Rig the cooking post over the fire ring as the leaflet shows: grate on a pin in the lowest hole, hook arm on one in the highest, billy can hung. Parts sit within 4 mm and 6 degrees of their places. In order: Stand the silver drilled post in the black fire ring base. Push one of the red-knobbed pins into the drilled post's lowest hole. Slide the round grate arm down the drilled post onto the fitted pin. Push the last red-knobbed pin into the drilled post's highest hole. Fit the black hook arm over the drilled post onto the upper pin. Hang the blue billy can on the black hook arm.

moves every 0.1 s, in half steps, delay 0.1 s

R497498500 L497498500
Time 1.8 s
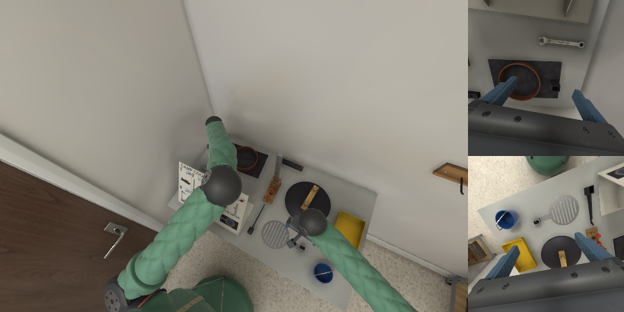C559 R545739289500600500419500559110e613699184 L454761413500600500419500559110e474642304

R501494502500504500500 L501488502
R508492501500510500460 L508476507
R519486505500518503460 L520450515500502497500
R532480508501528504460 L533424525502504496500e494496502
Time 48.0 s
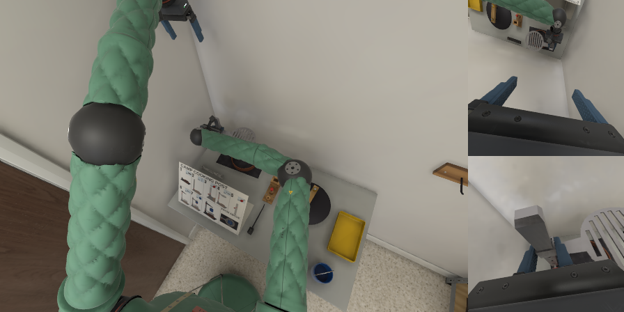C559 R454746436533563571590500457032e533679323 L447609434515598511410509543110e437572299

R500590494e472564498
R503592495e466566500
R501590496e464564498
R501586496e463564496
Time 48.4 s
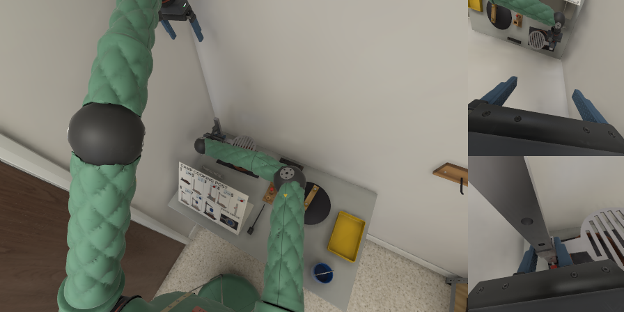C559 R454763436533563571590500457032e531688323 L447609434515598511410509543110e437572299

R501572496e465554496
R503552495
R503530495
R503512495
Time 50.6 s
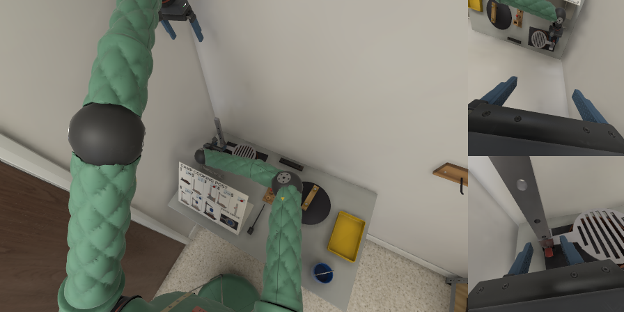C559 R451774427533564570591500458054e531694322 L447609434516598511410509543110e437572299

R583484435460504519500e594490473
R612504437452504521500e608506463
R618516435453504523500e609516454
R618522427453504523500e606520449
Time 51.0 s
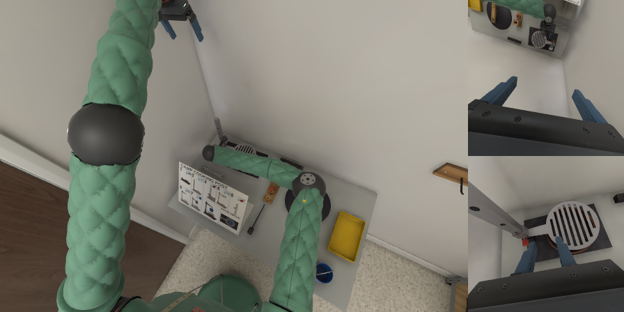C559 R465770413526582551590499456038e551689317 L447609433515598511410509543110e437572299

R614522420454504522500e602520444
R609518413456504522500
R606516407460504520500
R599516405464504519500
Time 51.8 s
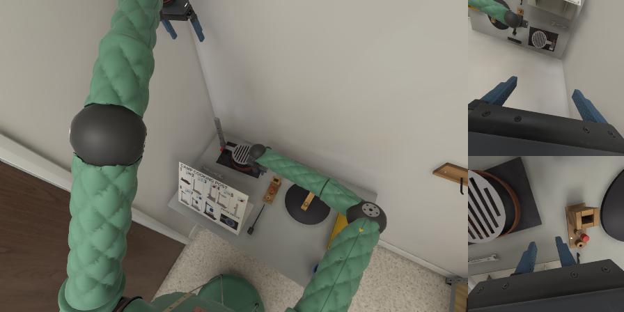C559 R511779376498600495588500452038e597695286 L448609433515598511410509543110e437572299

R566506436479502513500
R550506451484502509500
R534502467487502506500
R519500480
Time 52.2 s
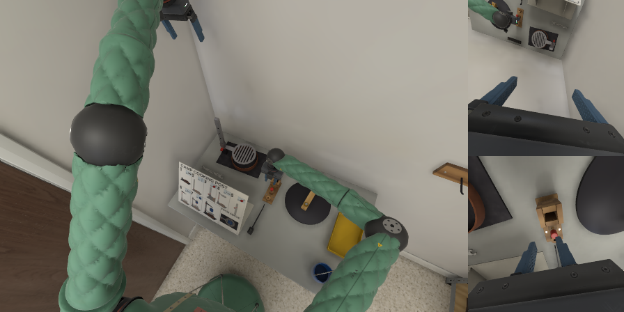C559 R523781365490598483587500451038e604696277 L448609433515598511410509543110e437572299

R510498491496500501500
R503498495
hold
hold
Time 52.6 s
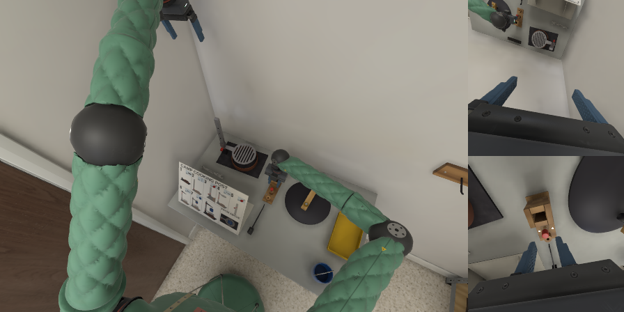C559 R526781362489597479587500451038e606697275 L448609433515598511410509543110e437572299

hold
hold
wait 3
R494498500
hold
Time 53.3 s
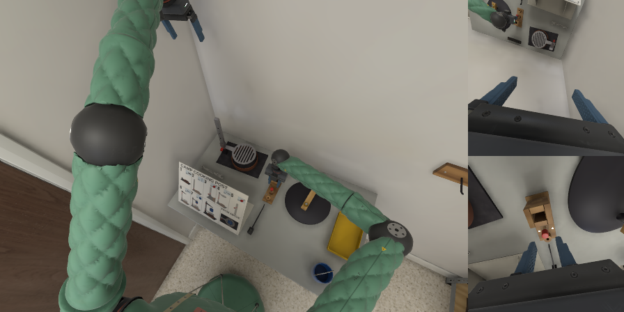C559 R525781362489597479587500451038e606697275 L448609433515598511410509543110e437572299

hold
hold
R495506497
R494520495
R491538490499500502500
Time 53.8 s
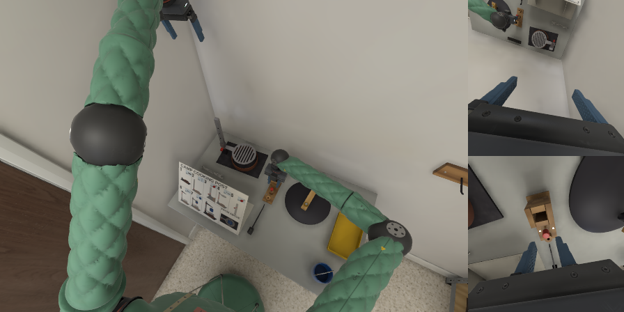C559 R525782362489597479587500451038e605698275 L448609433515598511410509543110e437572299

R490550488
R490552486
R491542490
R493528492
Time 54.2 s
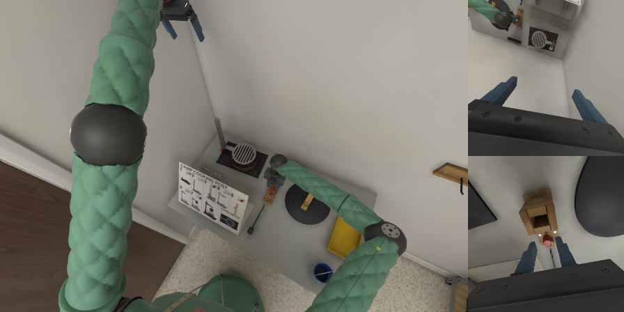C559 R524791360487597478587500451038e604702275 L448609433515598511410509543110e437572299

R496512495
R499502496
hold
R498498499500500500462
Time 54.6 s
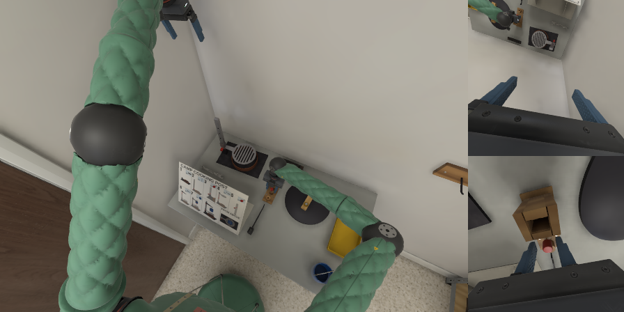C559 R523796359488597479587500451038e603704275 L448609433515598511410509543110e437572299

hold
R498496499
hold
hold
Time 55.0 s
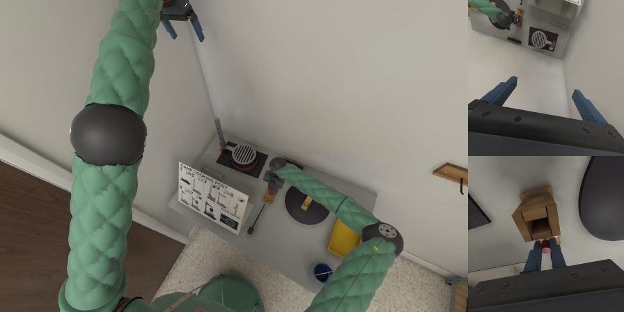C559 R523796359487597478587500451017e603705275 L448609433515598511410509543110e437572299

hold
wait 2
R498490499
R498478499
R498458499
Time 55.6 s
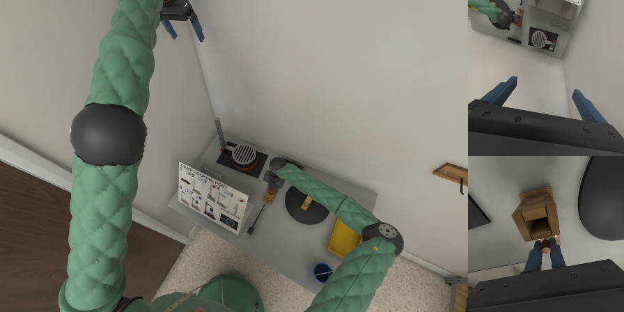C559 R523795359488597478587500451016e604704275 L448609433515598511410509543110e437572299

R496440499e500476508
R494422502501500498500e500466513
R487408506505502494500e498460515
R470404519510502486500
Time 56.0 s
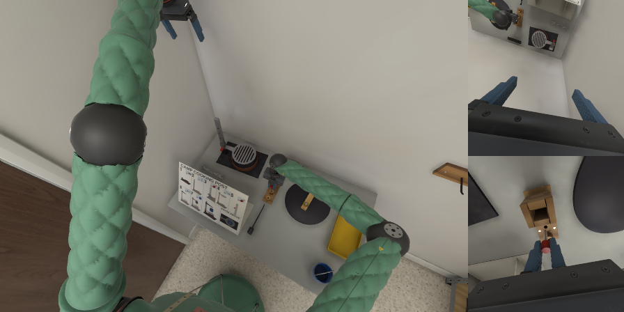C559 R523785360488597479587500451016e605699275 L448609433515598511410509543110e437572299

R450410536518502476500
R424428554526500461500
R409444565532500453500
R399456572536496447500
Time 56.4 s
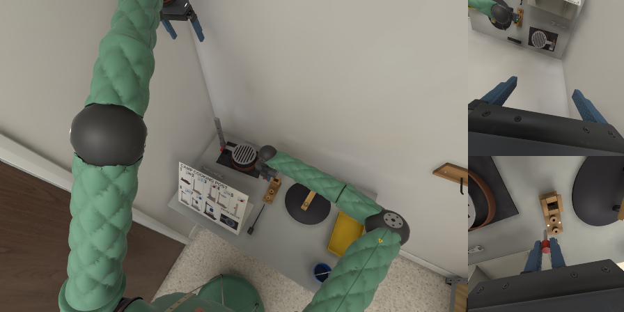C559 R511766369508599494586490449016e594685290 L448609433515598511410509543110e437572299

R399460574538492447500
R395460576538488447500e352456605
R395460574539484449500e345456595
R391456575539478450500e341456584 Le492528536
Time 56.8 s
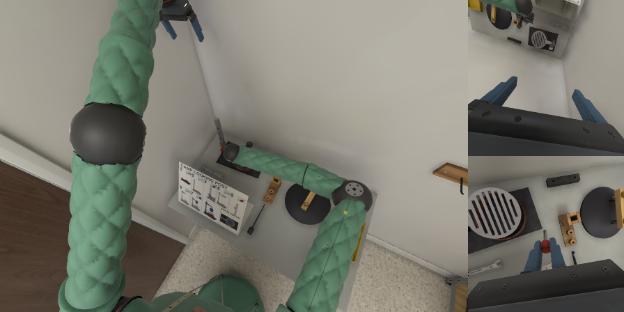C559 R491758385543588520581472449016e566675311 L448609434515598511410509543110e437572299

R392456572538472453500
R393450574539468457500
R392450572542466460500
R399450568541466464500
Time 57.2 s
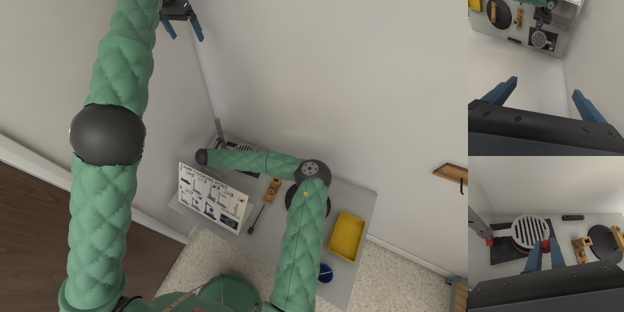C559 R472751398560565547579460454016e544668320 L447609433515598511410509543110e437572299

R410452561537468470500
R423458550532470476500e410482515
R437462540527474479500
R458474525521482485500
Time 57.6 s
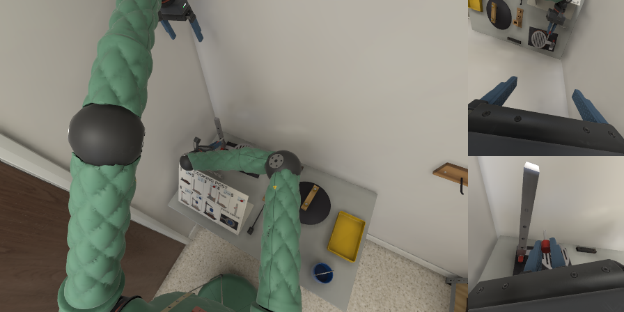C559 R451740413557532576579453461016e519659326 L447609434516598511410509543110e437572299

R470480518514488492500
R486488508507494496500
R493492504503496497500
hold
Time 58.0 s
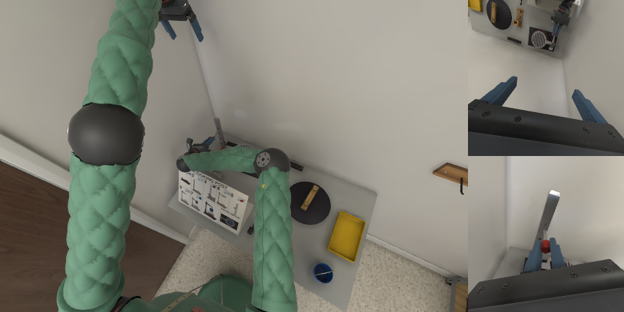C559 R445737416552522582579451463016e514659326 L447609434515598511410509543110e437572299

hold
hold
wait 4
R505496496
hold
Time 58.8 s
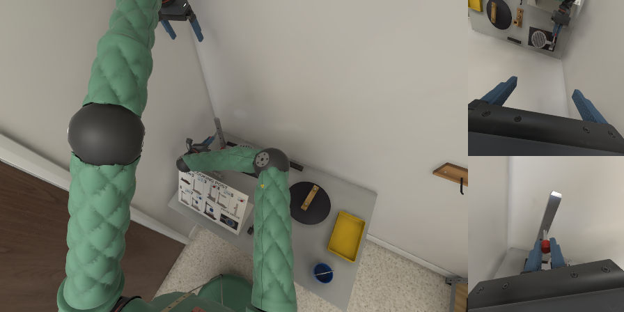C559 R445737417552522583579451463016e514659326 L447609434515598511410509543110e437572299

R505496494
hold
hold
R502496501
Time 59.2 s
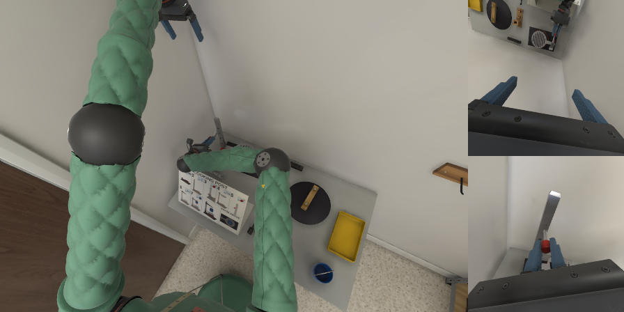C559 R445737416552522583579451463016e515658326 L447609434515598511410509543110e437572299

R506496505
R509496508
R510496512
R510496514
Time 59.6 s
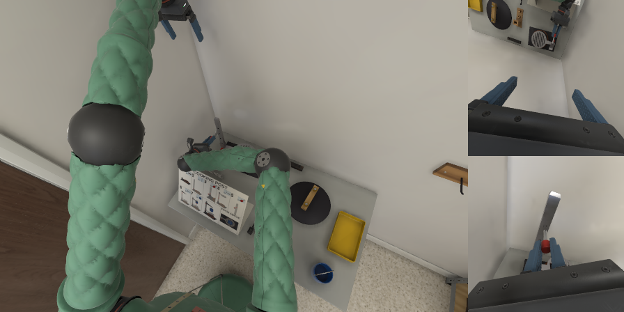C559 R446737418552522583579451463016e515658326 L447609434515598511410509543110e437572299

R510496514
R510496514
R508496514
R507496510
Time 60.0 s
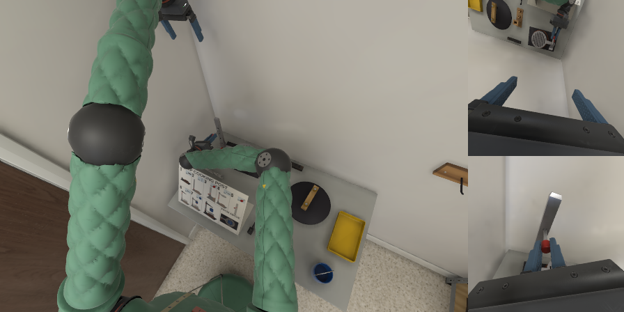C559 R448737421552522583579451463016e516659326 L447609434515598511410509543110e437572299

R504496505
hold
R501496498
R501496498501502502500
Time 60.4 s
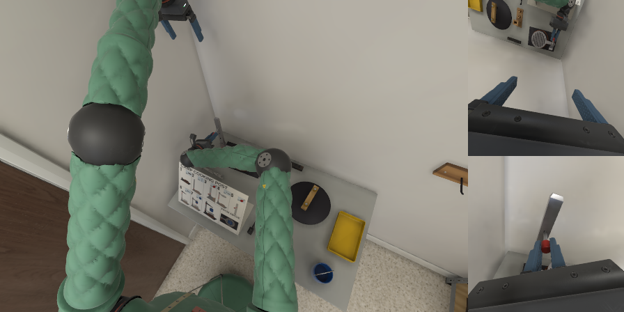C559 R449737423552522583579451463016e516659326 L447609434515598511410509543110e437572299

hold
hold
hold
R504496501
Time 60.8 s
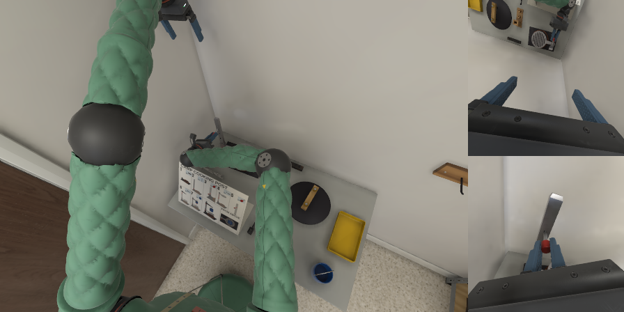C559 R449737423553522582579451463016e515660326 L447609434515598511410509543110e437572299

R506496506
R510496514
R512496517
R512496519
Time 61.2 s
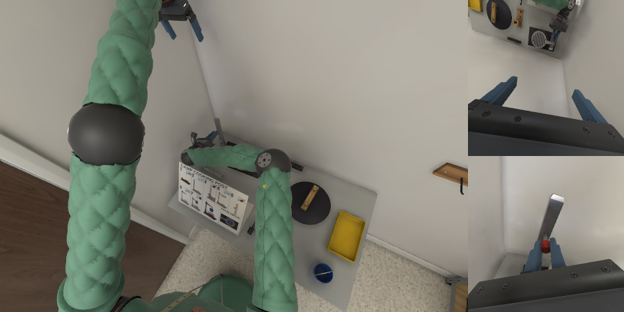C559 R450737426553522582579451463016e516660326 L447609434515598511410509543110e437572299

R512498517
R510496512
R506496505
hold
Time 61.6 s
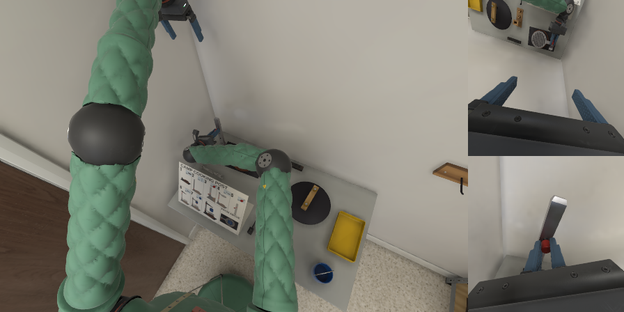C559 R452737429552522582579451463016e516661326 L447609434515598511410509543110e437572299

hold
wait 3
R501496498500500500522
hold
hold
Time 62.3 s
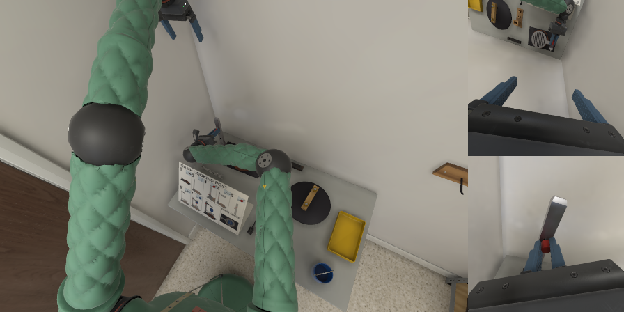C559 R452737430553522582579451463017e516661326 L447609434515598511410509543110e437572299

hold
R499496490
R492492481
R485490463e490502501
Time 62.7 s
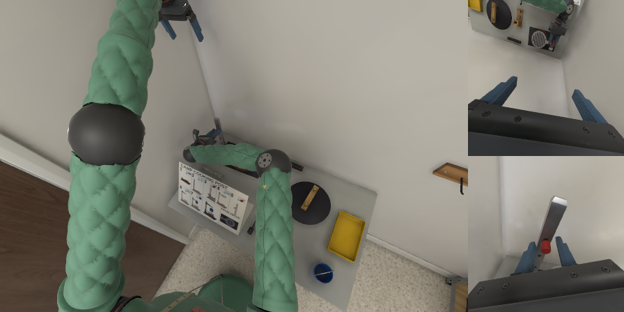C559 R452737429553522582579451463038e516661326 L447609434515598511410509543110e437572299

R475486439497502503500e494494500
R482496420488504508515
R501510408476508518500
R532532407464512526500
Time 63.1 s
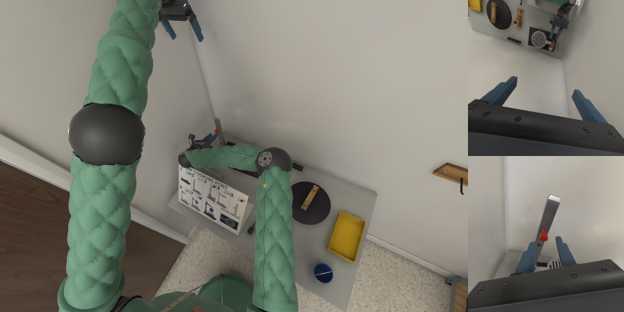C559 R447736418553526581580452464044e517657326 L447609434516598511410509543110e437572299

R560550415455516532500
R576564420452518535500
R579570424450518536500e611556475
R576572420448516537500e609558467 Le491522534
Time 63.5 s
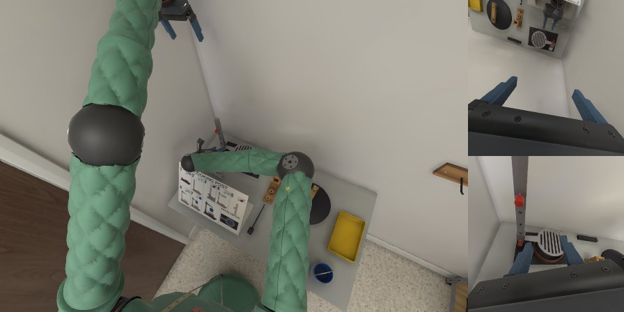C559 R457745401551558564586460468053e537663322 L447609433515598511410509543110e437572299

R576572414448518537500
R572576407448518537500
R570570406448518537500
R566572401446518537500
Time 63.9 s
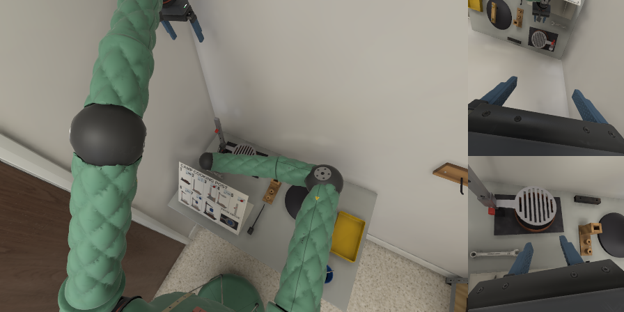C559 R472760384538587532591471470053e560674314 L447609433515598511410509543110e437572299

R560570396448518537500
R556566389448520537500
R552564382446520537500e581578429
R543556378448518537500
